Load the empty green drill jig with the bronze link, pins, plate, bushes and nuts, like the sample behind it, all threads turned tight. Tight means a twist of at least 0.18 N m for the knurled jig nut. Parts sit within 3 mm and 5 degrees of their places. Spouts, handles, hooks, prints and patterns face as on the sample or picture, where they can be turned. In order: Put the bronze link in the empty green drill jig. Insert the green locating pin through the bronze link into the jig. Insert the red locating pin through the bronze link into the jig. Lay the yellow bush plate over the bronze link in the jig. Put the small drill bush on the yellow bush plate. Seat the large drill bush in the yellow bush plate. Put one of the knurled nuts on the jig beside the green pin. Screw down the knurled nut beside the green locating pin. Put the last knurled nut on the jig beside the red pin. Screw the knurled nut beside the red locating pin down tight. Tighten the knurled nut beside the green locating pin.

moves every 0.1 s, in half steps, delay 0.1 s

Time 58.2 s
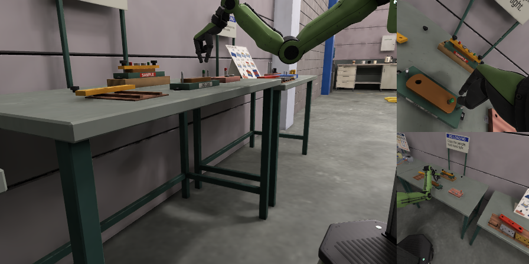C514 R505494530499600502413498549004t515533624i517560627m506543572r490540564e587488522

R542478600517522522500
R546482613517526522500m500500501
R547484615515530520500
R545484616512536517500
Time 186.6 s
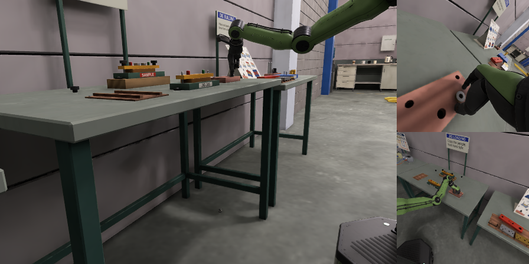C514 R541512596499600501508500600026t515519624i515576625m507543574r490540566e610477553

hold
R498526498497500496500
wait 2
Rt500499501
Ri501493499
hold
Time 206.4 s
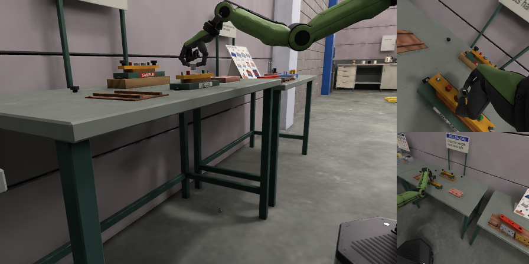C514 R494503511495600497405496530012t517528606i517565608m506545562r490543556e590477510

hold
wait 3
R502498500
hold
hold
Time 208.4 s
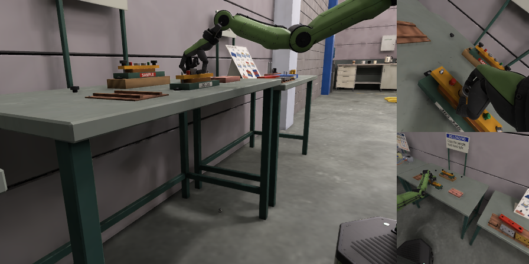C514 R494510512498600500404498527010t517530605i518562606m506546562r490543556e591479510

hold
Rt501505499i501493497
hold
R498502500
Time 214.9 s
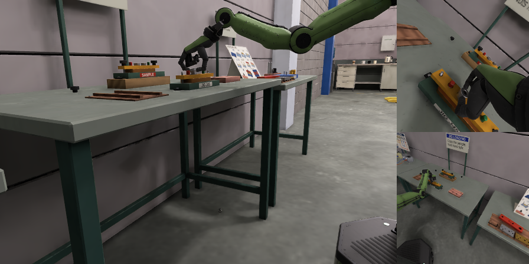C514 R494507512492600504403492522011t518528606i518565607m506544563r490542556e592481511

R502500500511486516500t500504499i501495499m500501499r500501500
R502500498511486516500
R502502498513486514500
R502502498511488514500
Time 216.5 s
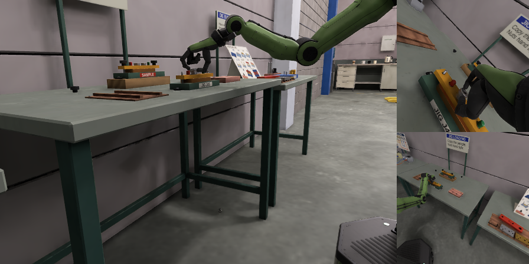C514 R494507512474596515404473504013t518528605i517567609m506545562r490543556e599490513

hold
Rt499498500m500499505r500498504
R500494500i499500500m500498507r500499505
R500486500i499500499m500499508r500499505
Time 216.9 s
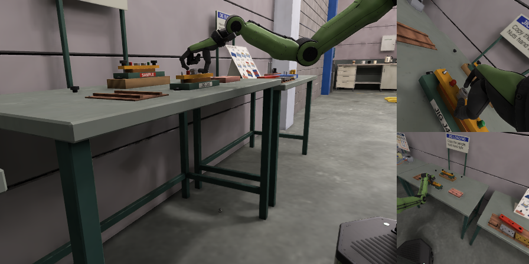C514 R494507512474596515404473504019t518524606i517571608m506544565r490542558e599490513

R500480500497504496500m500500506r500499506
R498480500492510489500m500500505
R496486501486514480500r500499504
R496494501483518475500
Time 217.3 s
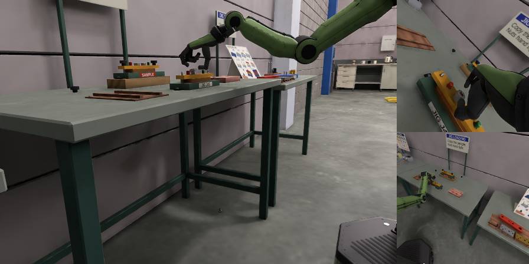C514 R494504512478597513403477508019t517523606i517571608m506543573r490541564e597488513

R498498500483520475500
R498498502485518478500
R498498502489512484500
R500498500494506493500
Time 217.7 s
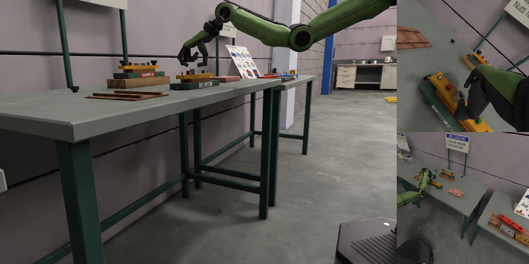C514 R494503511497600502403496523019t517523606i517571608m506543574r490540566e590477510

hold
hold
hold
Rt500508500i501492500
Rt500503501i500499500
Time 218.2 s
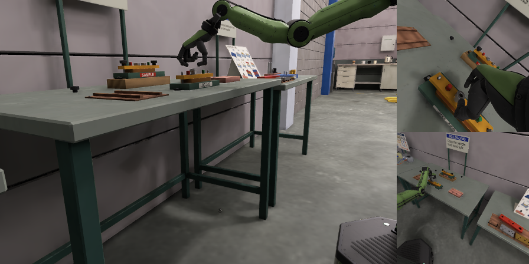C514 R494503511500600500403500526019t517523606i517571608m506543574r490540566e589474510

Rt500503500i501497499m500500498r500500498
Rt500501500i500495500m500501500r500500501
Ri500495500m500500501r500500501
Rt500502500i500496501r500500501
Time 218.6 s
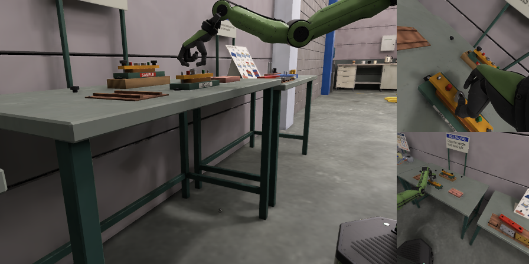C514 R494503511500600500403500526012t517528606i517566607m506543573r490540565e589474510

Rt500503500i500497500
hold
Rt500503500
Rt500500499i500497499m500500499r500500499
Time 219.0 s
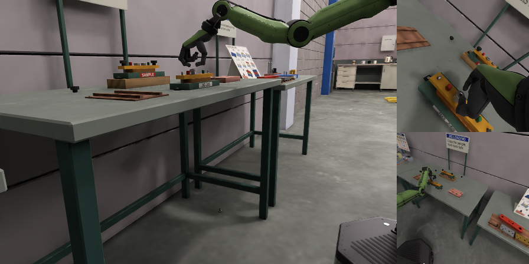C514 R494503511500600500403500526006t517532606i518561608m506543574r490540566e589475510

Rt500501500i500499500m500501500r500499500
Ri500498499r500500499
Rt501503499i501497499m500500498r500500498
Rt501501500i500501500m499500500r500500501
Rm500500501r500500501
Rt500499501
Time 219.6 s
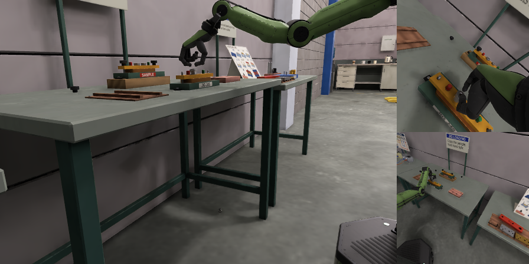C514 R494503511500600500403500526003t518534606i519559607m506544573r490540565e589475510

hold
R498500500500502498500t499492501i499509500
R498502500496504493500t498488501i498512500
R496502501494506489500t499489501
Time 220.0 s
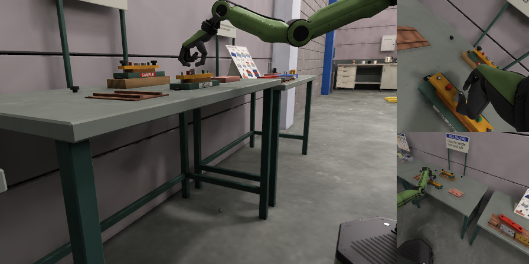C514 R494503511501600499404501527010t517529607i518565607m507544575r490540566e589474510

R496502501491508487500
R498504500491508487500t500498499
R500508500494508489500
R502514500496504493500
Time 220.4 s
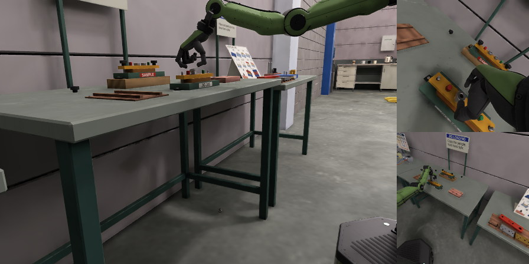C514 R494504511510599493406512532022t517521607i517573607m507544575r490540566e585465508

R504516499
R504516497500502500500
R502514498
hold
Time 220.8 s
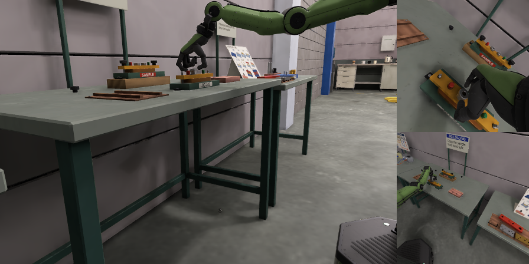C514 R494507511512599491407514533022t517521606i517573607m507544575r490540566e585464508

R502502500
hold
R500500500
hold
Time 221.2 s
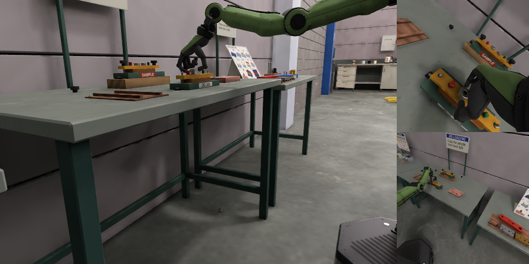C514 R495508511512599492407514533022t517521606i517573607m507544575r490540566e585465508

hold
hold
Rt501505500i501495500
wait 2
Rt500502500i500495500
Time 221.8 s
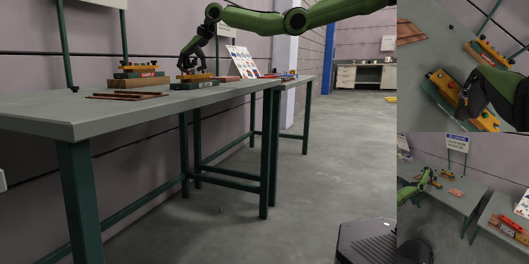C514 R494508511512599492407514533017t517524606i517569607m507544575r490540566e585465508

Ri500495500
Rt499497500i500495500
Rt500499500i500499500
Rt500502499i500498499m500500498r500500499
Rt501506498i501496497m500500497r500500497
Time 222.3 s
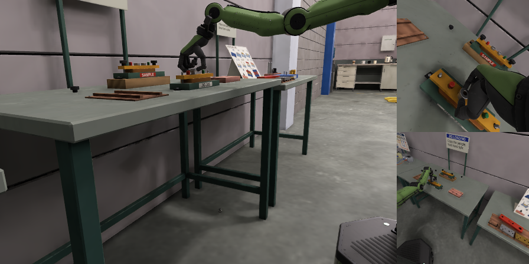C514 R494508511512599492407514533015t517524607i517565608m507544575r490540566e585465508

Rt500505498m500500497
Rt500505499i501494498m500500497r500500497
Rt500505499m500500497r500500497
Rm500500497
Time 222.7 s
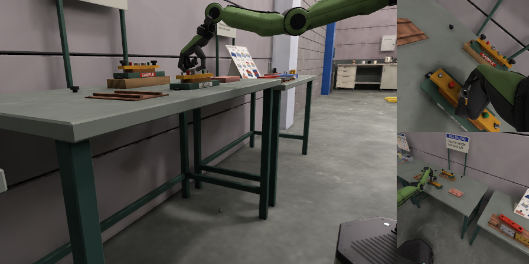C514 R494508511512599492407514533012t517527606i518564607m507544571r490540562e585465508

Rm500500497r500500497
Ri501493497m500500497r500501497
R500500500500498502500m500500497
R502500500503496504500m500500497r500501498
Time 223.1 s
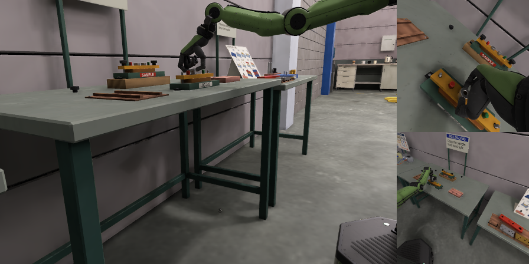C514 R494508511512599492407514533011t517528607i518564608m507544567r490541559e585465508

R502500500506494507500
R500500500506494511500m500501498r500501498
R500498500506492511500
R500498498508490511500
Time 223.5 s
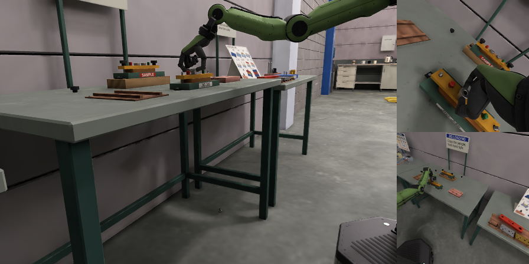C514 R494508511506600496405507530011t518528606i518564608m507545564r490542557e587470509

R500500498508490511500
R502500500506492511500
R502498500506492511500
R500500500506494509500
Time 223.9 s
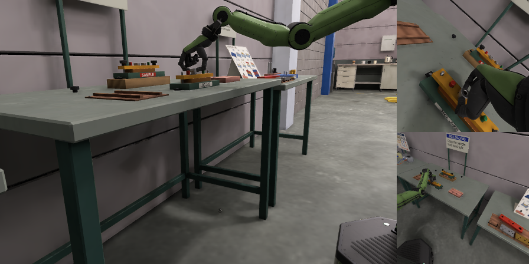C514 R494507511498600502403497522011t518528606i517564608m507545564r490542556e591478510

R500500500503496505500
hold
hold
hold
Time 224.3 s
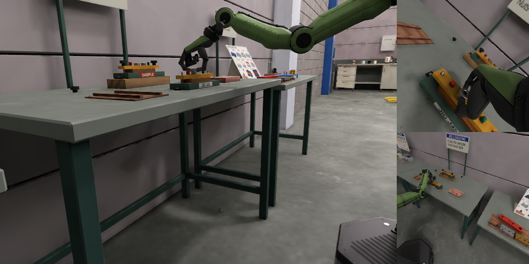C514 R494507511495600504402494521011t518528606i518564608m507545564r490542556e591480510

R500496500500498502500
R500494500503496504500
R500494500504494507500
R500494500506494509500
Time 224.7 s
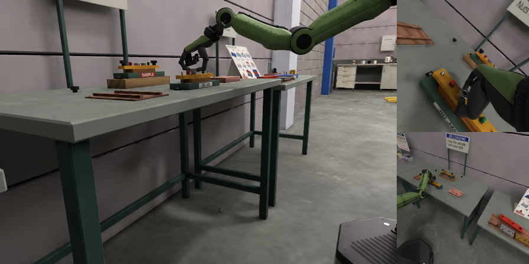C514 R494507511493600505402493519012t518528607i518564608m507545564r490542556e592480510

R500496500506492511500
R500496498506492511500
R500496498506494509500
R498498500505496505500
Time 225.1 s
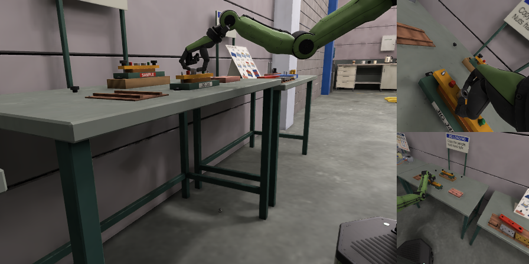C514 R494507511486599509402484513012t518528607i518564608m507545564r490542556e594484511

R500498500503498504500
hold
R500498500500500500500
hold
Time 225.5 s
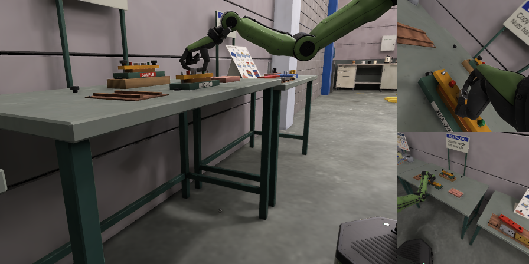C514 R494507512483598511402482511012t518528607i518564608m507545564r490542556e596486512

hold
R500498498502498500500
R498498498506494499500
R498498498510490498500
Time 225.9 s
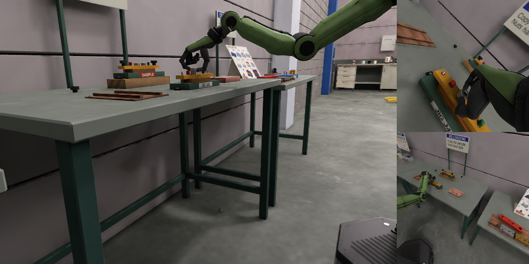C514 R494506512483598512402482509012t518528607i518564608m507545564r490542556e595485512

R500500498512488498500
R502500498512488498500
R502502500512490498500
R500504500508492498500
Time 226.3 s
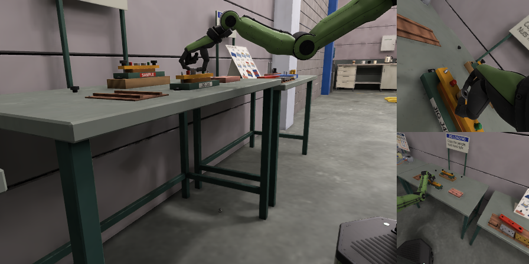C514 R494507512484597519401484499012t518528607i518564608m507545564r490542556e595485511

R500506498504496499500t498504498m500500499r500501500
R500506498
hold
R500506500
hold
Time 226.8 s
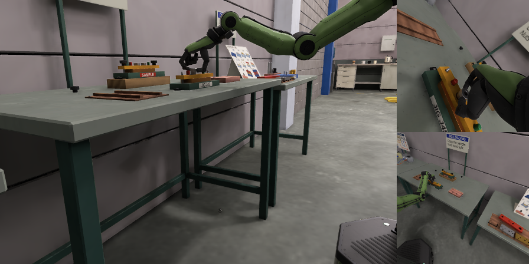C514 R494507512483596520401484496011t517528607i518564608m507545563r490543556e595485511

hold
R500502498
R500500498
R500498498
hold
R500500498
R500502500
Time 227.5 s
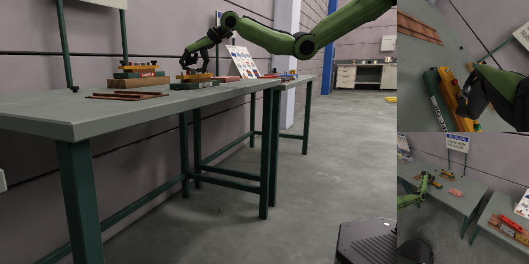C514 R494507512484597520401484496011t516528607i518564608m507545563r490543556e595485511

R500504500
R500506500
R500506500502498498500
R500508500
hold
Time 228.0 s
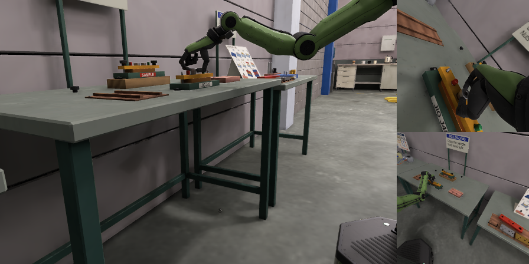C514 R494507512484596521401484496011t516528606i518564608m507545563r490543556e595485511

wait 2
R500504500t500502499i500496499
R500500500t500500501i500499500
Rt500498500i500501500
R500500500t500497500i500503499
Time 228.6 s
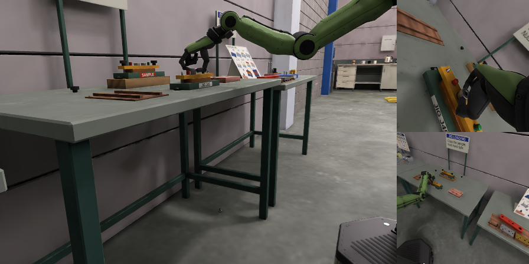C514 R494507511484597521401485496012t516528607i517565608m507545563r490543556e595485511

R500494500498502500500t499495501i499504500
R500486500t499495500i499505500m500499503r500499502
R500482502493508497500t500498499m500499507r500498506
R500484502486516493500m500498507r500497507
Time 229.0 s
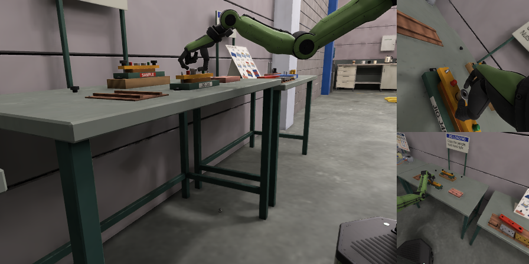C514 R494505511485597520401485497020t516522607i517570608m507544564r490542557e595485511

R498490502484520491500m500499507r500498506
R498492502483520489500t501500500m500500505r500499504
R500494502484520491500r500500503
R502496502484520491500
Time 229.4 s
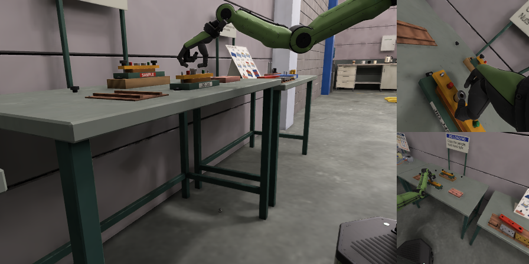C514 R494503512494599509401493513019t516523606i517571608m507543573r490540564e591479510

R500498502486518493500
R500496502489514494500m500500501
R500496502493508497500
hold
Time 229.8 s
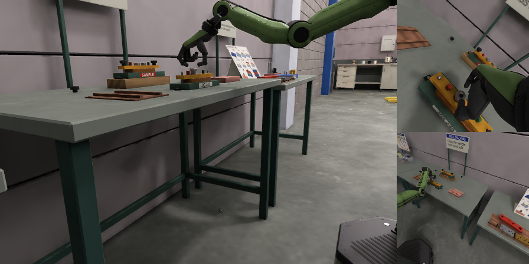C514 R494503511499600500403499525019t517523606i517571608m507543574r490540566e589475510

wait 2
Rt501508500i501491500
Rt500505500i500498499
Rt500503499i501497498m500500498r500500499
Rt500503500i501495500m499500500r500500501
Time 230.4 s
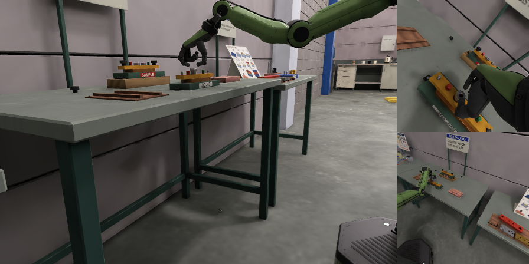C514 R494503512499600500403499526012t517528606i517566608m507543574r490540566e589475510

Rt500506501i500496501
Rt500502501i500496501m500500501r500500501
Rt500502500i500497500
Rt500501500
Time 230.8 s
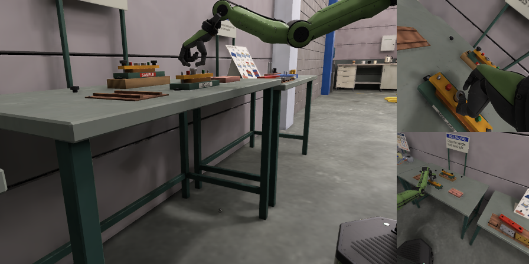C514 R494503512499600500403499526006t517532607i518563608m506543574r490540567e589475510

Rt500502500
Rt501500499i501497499r500500499
Rt500501500i500499500
Rt500501499i500498499
R500504500t500501500i500501500
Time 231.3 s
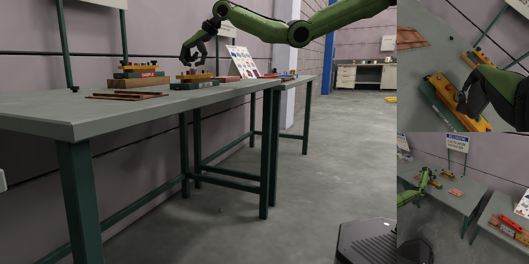C514 R494503512499600500403499526003t518533606i518559608m506543574r490540566e589475510

R500510500500500498500i500501500
R502512500
R502510500
R502510500
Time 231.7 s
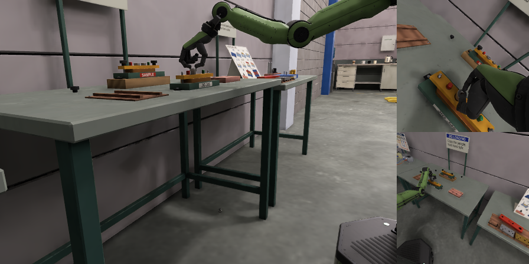C514 R494504512500600500403500526003t518534606i518560607m506543574r490540566e589475510

R502514500500500500500
R502518502
R502520502i500500502
R502522502t500501500i500500501
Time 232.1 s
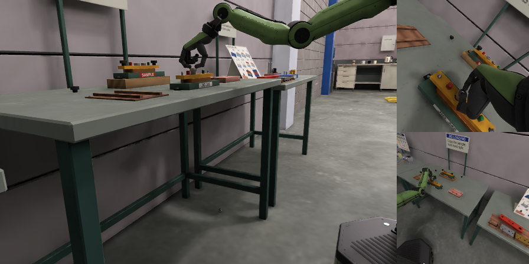C514 R494505512499600500403499526003t518534606i518560606m506543574r490540566e589476510

R502524502t500504499i500498500m500500498r500500498
Rt500506498i500496499m500500497r500500497
R502524500m500500497r500500497
Rm500500497r500500497
